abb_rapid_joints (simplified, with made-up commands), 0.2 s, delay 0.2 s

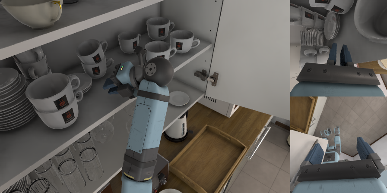R joints 149 30 -129 75 -43 101 -148, 590 -286 129, 0 0 -100, 0 -100 0, 94. L joints 160 60 -108 75 -133 110 -31, 438 697 339, 35 81 -47, 5 -52 -85, 14. Torso joints 389. Camera -68 591 714, 77 1 -64, -2 -100 -4
T_ROB_R: MoveAbsJ [148.6,30.1,-128.7,75.3,-43.5,101.2,-147.6], v10, fine, tool0;
T_ROB_R: g_MoveTo 94.0;
T_ROB_L: MoveAbsJ [159.7,59.5,-108.5,75.4,-133.4,110.4,-31.2], v10, fine, tool0;
T_ROB_L: g_MoveTo 14.2;
Set_torso [388.8];

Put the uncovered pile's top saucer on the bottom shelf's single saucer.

T_ROB_R: MoveAbsJ [148.6,30.3,-128.7,75.4,-43.5,101.2,-147.5], v10, fine, tool0;
T_ROB_L: MoveAbsJ [157.9,58.1,-111.3,65.3,-131.5,104.0,-47.8], v300, fine, tool0;
